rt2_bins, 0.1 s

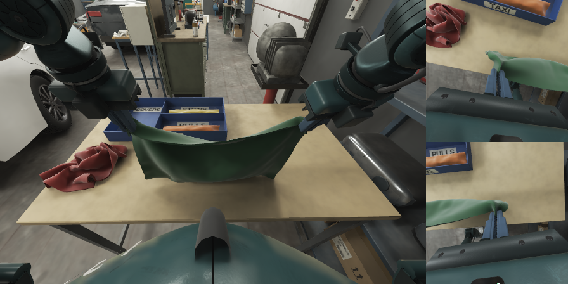R 377 -209 313, 40 1 -92, 14 -99 5, 4. L 375 187 314, 25 0 -97, 1 -100 0, 5. Base. Head 0 45. Camera 111 0 527, 71 0 -71, 0 -100 0

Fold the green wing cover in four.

0 128 128 128 128 128 128 249 128 128 128 128 128 128 247 128 128 128 128 128
